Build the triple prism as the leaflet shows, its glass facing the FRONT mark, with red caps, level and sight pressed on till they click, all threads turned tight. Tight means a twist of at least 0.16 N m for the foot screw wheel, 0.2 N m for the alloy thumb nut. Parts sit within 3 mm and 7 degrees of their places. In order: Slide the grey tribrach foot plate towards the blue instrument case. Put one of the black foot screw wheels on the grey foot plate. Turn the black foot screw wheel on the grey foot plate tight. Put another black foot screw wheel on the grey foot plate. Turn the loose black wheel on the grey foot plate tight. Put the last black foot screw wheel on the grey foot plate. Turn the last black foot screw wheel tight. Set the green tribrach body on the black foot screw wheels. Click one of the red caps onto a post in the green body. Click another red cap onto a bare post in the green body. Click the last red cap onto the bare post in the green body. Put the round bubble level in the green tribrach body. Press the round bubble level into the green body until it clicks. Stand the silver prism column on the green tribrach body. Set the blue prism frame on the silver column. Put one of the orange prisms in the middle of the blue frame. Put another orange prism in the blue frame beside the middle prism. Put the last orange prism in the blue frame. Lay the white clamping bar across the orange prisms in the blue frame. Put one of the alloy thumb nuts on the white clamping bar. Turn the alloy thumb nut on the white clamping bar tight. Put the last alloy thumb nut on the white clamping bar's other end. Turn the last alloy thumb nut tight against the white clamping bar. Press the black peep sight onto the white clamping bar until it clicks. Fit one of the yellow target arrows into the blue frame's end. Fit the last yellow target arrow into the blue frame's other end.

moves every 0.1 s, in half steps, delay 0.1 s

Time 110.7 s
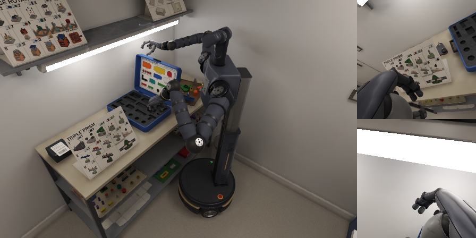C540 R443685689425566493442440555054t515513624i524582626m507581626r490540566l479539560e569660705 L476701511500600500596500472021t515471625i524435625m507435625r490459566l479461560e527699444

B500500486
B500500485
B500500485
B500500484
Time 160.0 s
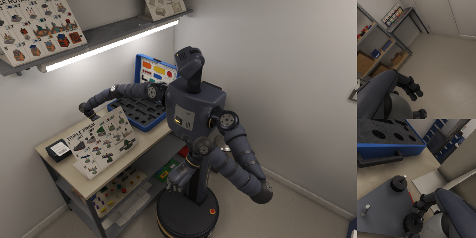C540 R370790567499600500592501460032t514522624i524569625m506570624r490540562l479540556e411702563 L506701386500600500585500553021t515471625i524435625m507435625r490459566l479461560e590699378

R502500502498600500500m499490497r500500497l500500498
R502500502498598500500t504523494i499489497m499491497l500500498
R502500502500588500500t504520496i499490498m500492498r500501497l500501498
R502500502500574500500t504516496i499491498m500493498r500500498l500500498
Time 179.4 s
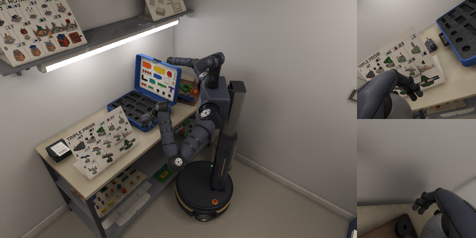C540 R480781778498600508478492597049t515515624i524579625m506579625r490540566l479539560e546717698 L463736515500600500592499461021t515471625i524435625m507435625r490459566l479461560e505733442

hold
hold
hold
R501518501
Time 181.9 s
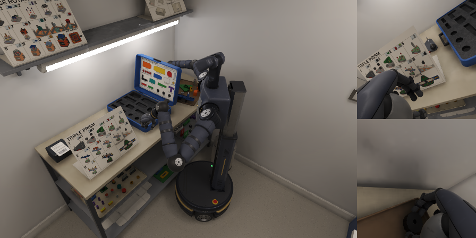C540 R482792772500600500478500597036t515522624i524573625m506574625r489540566l479539559e545720698 L463736515500600500592500461021t515471625i524435625m507435625r490459566l479461560e505733442

Rt501514497i499494499m500494498r501500499
Rt503531491i498486497m500488496r500500497l500500498
R500498500t505543482i498480494m499482492r500500497l501500497
R500486500503498503500t504539484r500500497
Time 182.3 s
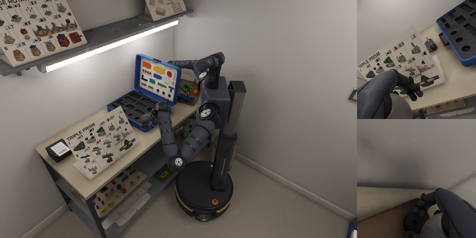C540 R482792772500600500478500597032t515525624i524571625m506572625r490540564l479539558e545720698 L463736515500600500592500461021t515471625i524435625m507435625r490459566l479461560e505733442

R499470499510496504500t503536486m500481493r500500497l501501497
R488452495527484506500t502527491i498485497m500484495r500500497
R478440488540470509500t501522494i498488498m500488496r500500497l500500498
R463434475546454512500t502521494i498490498m500489497r500500497l500500498
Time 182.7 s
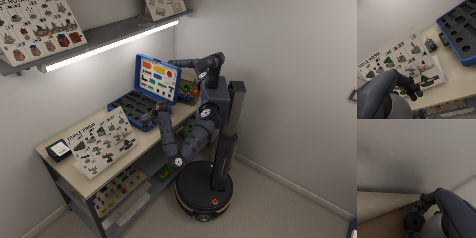C540 R480785772497599514470486594031t515525624i524571625m506572625r490540561l479540555e554714699 L463736515500600500592499461021t515471625i524435625m507435625r490459566l479461560e505733442

R450436463543440512500t502520494l500500498
R448446450537430509500r500501497l500501498
R456454444530426506500t502520495
R469460442524424503500l500501499
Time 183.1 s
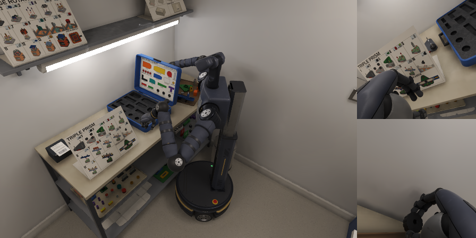C540 R471773766480591536440460569032t515524624i524571625m506572625r490540558l479540553e563709699 L463736515500600500592499461021t515471625i524435625m507435625r490459566l479461560e505733442

R480460442521424500500t502521494r499501499l500501499
R490454442520424499500
R497444444520424502500
R503436440523424502500r500502499l500501500e517476496
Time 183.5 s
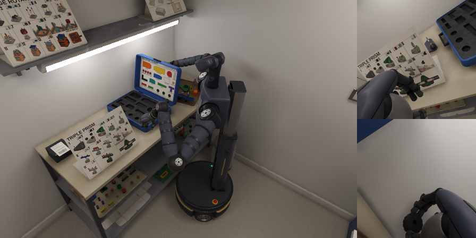C540 R465762752457585532414452513032t515524624i524570625m507571625r490542556l478541551e571703698 L463736515500600500592500461021t515471625i524435625m507435625r490459566l479461560e505733442

R505428437524426503500
R508424434526428502500
R511420431528432499500
R516420431532436494500
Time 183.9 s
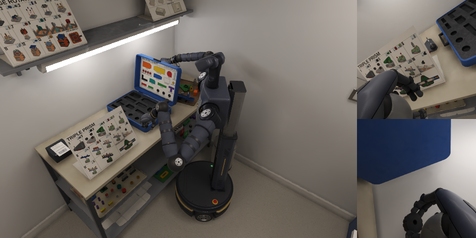C540 R465749739444580522419453465032t515524624i524570625m507571625r490543556l478542551e574699698 L463736515500600500592500461021t515471625i524435625m507435625r490459566l479461560e505733442

R522418434533438490500
R529416438537442485500
R534414439540448482500
R537408439544452481500
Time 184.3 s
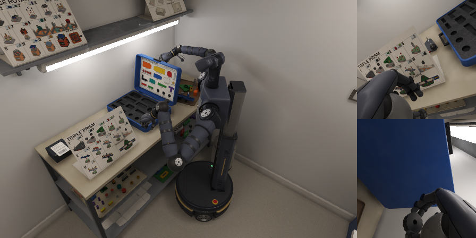C540 R471730723442580516446477419032t515524624i524570625m507571625r490543556l478542551e577691696 L463736515500600500592499461021t515471625i524435625m507435625r490459566l479461560e505733442

R541402440549456479500
R545400447550464480500
R549400452553472480500
R550400459553480478500
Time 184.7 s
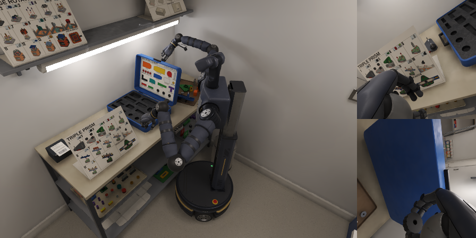C540 R480710711448580530471516406032t515524624i524571625m507571625r490543556l478542551e580678690 L463736515500600500592499461021t515471625i524435625m507435625r490459566l479461560e505733442

R548402465553488475500t502520495i499491498m499490497
R534410466551492473500t502515497i499493499m499492498
R518422462547494472500
R502440464537496477500e477440457
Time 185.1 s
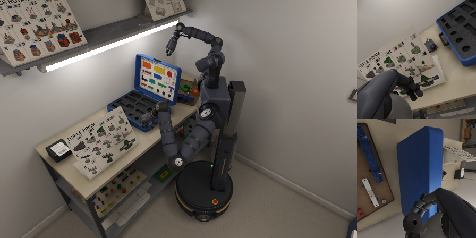C540 R489691705458573553484552416032t515524624i524571625m506571625r490543556l478542551e582662681 L463736515500600500592500461021t515471625i524435625m507435625r490459566l479461560e505733442

R494458473526496483500t501515496e475468480
R495480488514498491500m500493497e483486492
Rt500514496i499493498
R503500503m500493498
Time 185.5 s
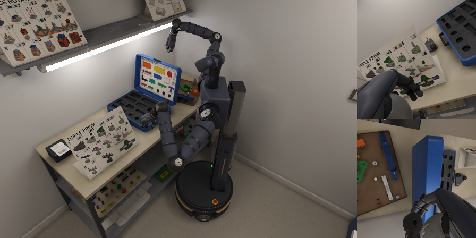C540 R489682700466566567495570429033t516524624i524571626m506572625r490543556l478542551e577653675 L463736515500600500592500461021t515471625i524435625m507435625r490459566l479461560e505733442

Rt501516496i499492498m500492498
Rt501519495i499491498m500491497
Rt502520495m500490497
R499500499 B500500502
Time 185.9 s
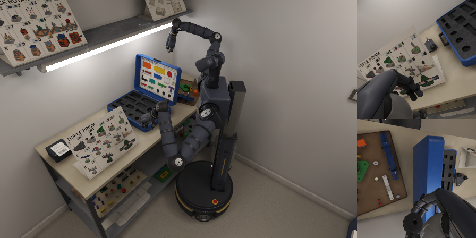C540 R489681700465566567495570428033t515524624i524571625m506572625r490543556l478542551e578653675 L463736515500600500592500461021t515471625i524435625m507435625r490459566l479461560e505733442

B500500508
B500500519
B500500530
R498500496 B500500539
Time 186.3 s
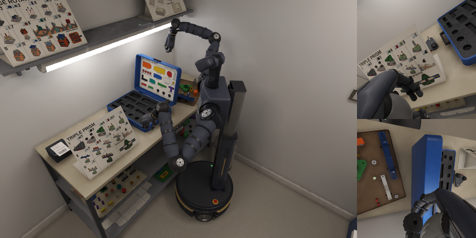C540 R484682697463566565497569428032t515524624i524571625m506572625r490543556l478542551e572653675 L465736511500600500593499464021t515471625i524435625m507435625r490459566l479461560e511733439

L501500496 B500500548
R499500499 L502500496 B500500556
R499500498 B500500563
B500500569
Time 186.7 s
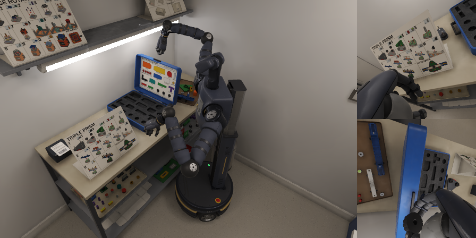C540 R465682682454566559508570429032t515524624i524571625m506572625r490543556l478542551e553653673 L473736495500600500598500479021t515471625i524435625m507435625r490459566l479461560e532733430

B500500574
R501498497 B500500578
B500500580
Rt501519495 L502500499 B500500582
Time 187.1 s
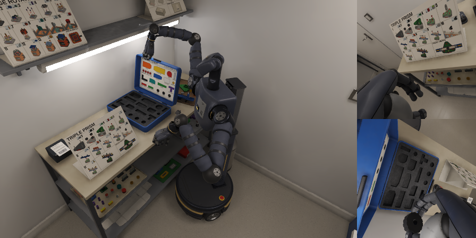C540 R440682654442566547524570432032t515524624i524571625m506572625r490543556l478542551e528653665 L490736474500600500600500501021t515471625i524435625m507435625r490459566l479461560e563733424

B500500582
R500498500500498500500 B500500581
B500500578
B500500575
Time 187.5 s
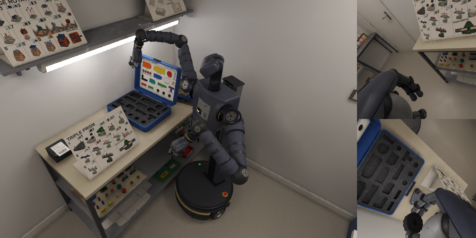C540 R423682623433566534538570439032t515524624i524571625m506572625r490543556l478542551e509653655 L510736458500600500598500522021t515471625i524435625m507435625r490459566l479461560e588733424

B500500570
B500500564
R500500502 B500500556
B500500548
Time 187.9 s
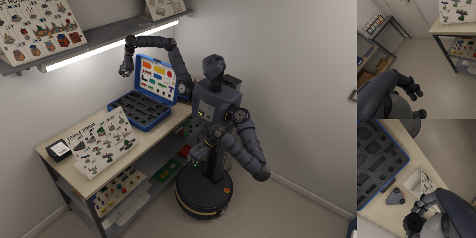C540 R413681586427566517551570449032t515524624i524571625m506572625r490543556l478542551e488653635 L536736446500600500590500544021t515471625i524435625m507435625r490459566l479461560e622733432

R500500504 L498500502 B500500540
B500500531
B500500521
R502500502 B500500510
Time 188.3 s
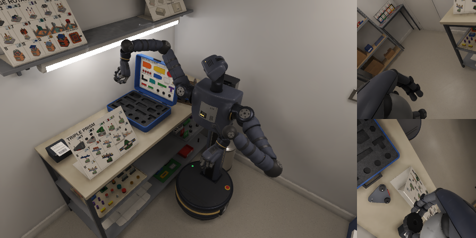C540 R411681569425566509556570455032t515524624i524571625m506572625r490543556l478542551e481653627 L548736442500600500584500554021t515471625i524435625m507435625r490459566l479461560e633733437

R501500504500502500500 L498498502 B503500502
B512500498
B525500496
B537500495
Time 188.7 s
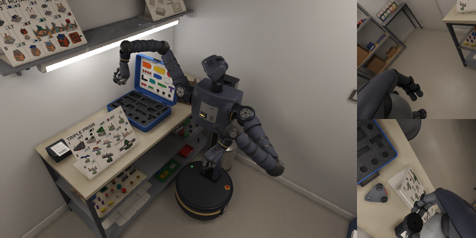C540 R410681567425566509556570455032t515524624i524571625m506572625r490543556l478542551e478653623 L548735441500600500584500554021t515471625i524435625m507435625r490459566l479461560e630733432

L493506489 B547500494
B555500493
B561499492
B564499491
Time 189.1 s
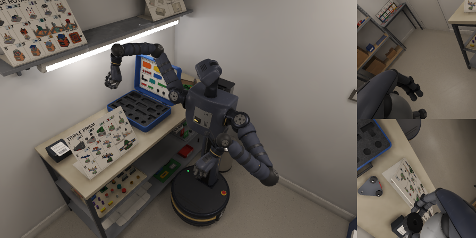C540 R396682551426566510556570454032t515524624i524571625m506572625r490543556l478542551e466653607 L532736423500600500585500553021t515471625i524435625m507435625r490459566l479461560e614733413

R498500500 B565499492
B564500494
B559500494
B552500494
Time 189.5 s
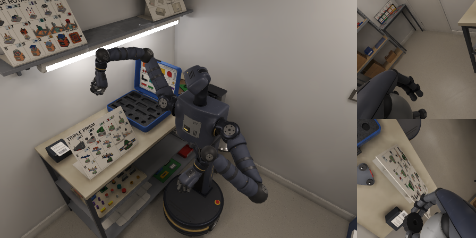C540 R379682533426566512555570453032t515524624i524571625m506572625r490543556l478542551e450653587 L512736402501600500586499551021t515471625i524435625m507435625r490459566l479461560e594733391

B543500494
B532500496
B519500497
hold
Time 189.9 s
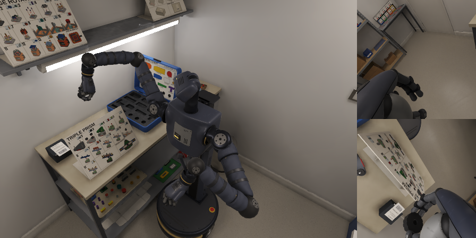C540 R368682522426566513554570453032t515524624i524571625m506572625r490543556l478542551e442653578 L499737390501600500587499550021t515471625i524435625m507435625r490459566l479461560e583733379

hold
hold
hold
hold
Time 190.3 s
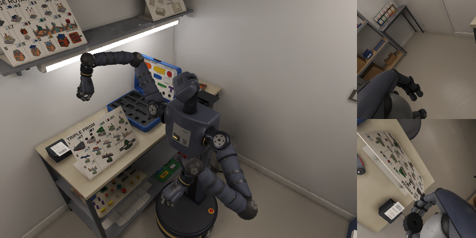C540 R369681523426566513554570452032t515524624i524571625m506572625r490543556l478542551e442653578 L500736390500600500587500549021t515471625i524435625m507435625r490459566l479461560e583733379

hold
hold
hold
R494518503490490497500
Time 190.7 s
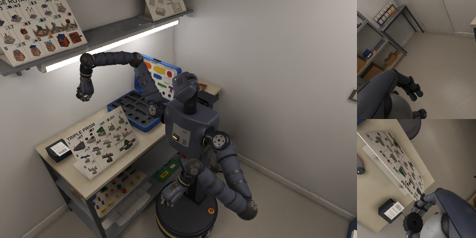C540 R368682523426566513554570452032t515524624i524571625m506572625r490543556l478542551e442653577 L499736390500600500587499550021t515471625i524435625m507435625r490459566l479461560e583733379

R484538503481480492500
R476554498475472490500
R474558494473470492500
R481556488476470494500
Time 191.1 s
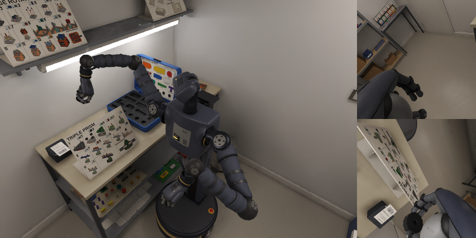C540 R365690522429570492565559452032t515524624i524571625m506572625r490543556l478542551e435667585 L499736390500600500587500550021t515471625i524435625m507435625r490459566l479461560e583733379

R485548485482472496500
R485546483486472499500
R485546483488472501500
R485544487490474501500
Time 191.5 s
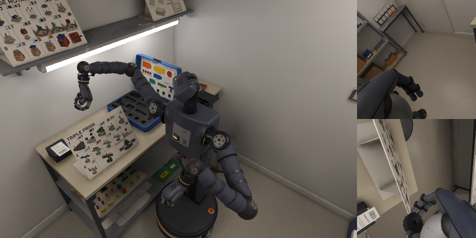C540 R361701518435569468575552460032t515524624i524571625m506572625r490543556l478542551e428680588 L500736390500600500587500550021t515471625i524435625m507435625r490459566l479461560e583733379

R485540493494476501500
R484542499498478504500
R484546505501476506500
R481550514505476506500
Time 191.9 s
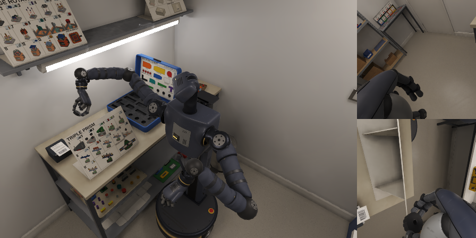C540 R358710516441566454580552472032t515524624i524571625m506572625r490543556l478542551e424687588 L499736390500600500587500550021t515471625i524435625m507435625r490459566l479461560e583733379

R478556524509476507500
R477562536514476505500
R478566544518476504500
R482566551520480502500t501520495i499490498
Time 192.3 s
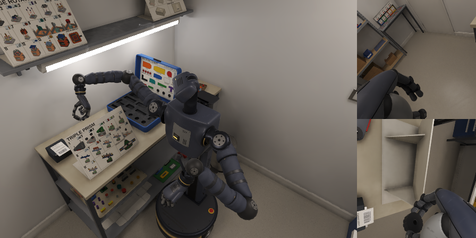C540 R354721520446567449582557489032t515524624i524571625m506572625r490543556l478542551e423690587 L499736390500600500587500550021t515471625i524435625m507435625r490459566l479461560e583733379

R486562553520482500500t502523493i499488497m500489496
R488556551520484498500t502525492i498487497m500487496
R490552549518486496500t502526492
R493552554518486496500
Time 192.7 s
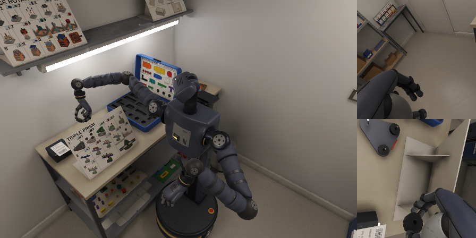C540 R351736533455575452582556511032t515524624i524571625m506572625r490543556l478542551e421691586 L499736390500600500587500550021t515471625i524435625m507435625r490459566l479461560e583733379

R495554562521486494500t502522493i499488497m500489496
R498560574527484492500t502517496i499491498m500491498
R499564582529482490500t502519495m500490497
R503558581529484492500t502521494i499490497
